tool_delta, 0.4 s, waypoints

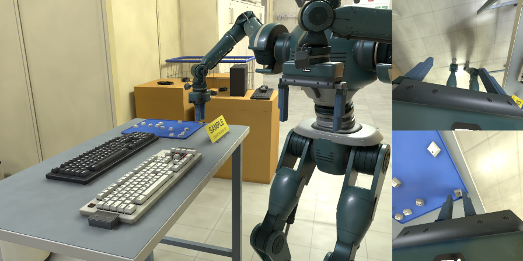R 8 382 1545, 0 100 0, 57 0 82, 23. L 233 191 725, 0 100 0, -72 0 70, 110. Base. Camera 419, -1 28 96, 100 3 0

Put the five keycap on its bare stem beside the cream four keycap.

R500501514500500500500 L500500500 B500500500
